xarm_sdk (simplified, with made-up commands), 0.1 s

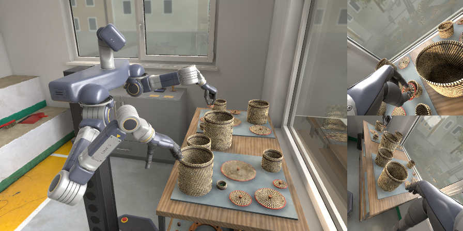R 360 -278 262, 2 3 -100, 71 70 3, 96, tips 15 -12 123, 21 106 124, 4 106 125, -13 107 122, -28 104 102. L 477 487 224, 4 1 -100, -99 -13 -4, 3, tips 15 -32 124, 16 -56 126, 7 -44 65, -10 -42 58, -22 -42 52. Base. Camera 573 -986 752, -21 90 -39, 97 23 -1
right.set_servo_cartesian([360.0, -278.4, 261.7, 178.2, -0.2, 134.8])
right.set_gripper_position(850)
right.move_thumb(14.9, -12.0, 123.1)
right.move_index(21.1, 105.7, 124.2)
right.move_middle(4.0, 106.3, 125.3)
right.move_ring(-12.5, 106.7, 121.6)
right.move_little(-28.1, 104.4, 102.2)
left.set_servo_cartesian([477.0, 486.5, 223.7, -177.6, 0.2, -82.7])
left.set_gripper_position(24)
left.move_thumb(14.9, -32.3, 124.3)
left.move_index(16.0, -55.9, 125.7)
left.move_middle(6.8, -44.2, 64.8)
left.move_ring(-9.8, -42.4, 57.6)
left.move_little(-22.0, -41.6, 52.1)
base.move(0.0, 0.0, 0.0)

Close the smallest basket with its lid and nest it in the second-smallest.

right.set_servo_cartesian([360.2, -278.5, 261.9, 178.1, -0.2, 134.8])
left.set_servo_cartesian([487.0, 438.0, 239.3, -177.9, -0.4, -90.7])
left.set_gripper_position(5)
left.move_thumb(15.9, -44.3, 120.3)
left.move_index(18.0, -44.9, 121.7)
left.move_middle(6.8, -45.2, 62.8)
left.move_ring(-9.8, -43.4, 56.6)
left.move_little(-21.0, -41.6, 51.1)
base.move(0.0, 0.1, 0.0)
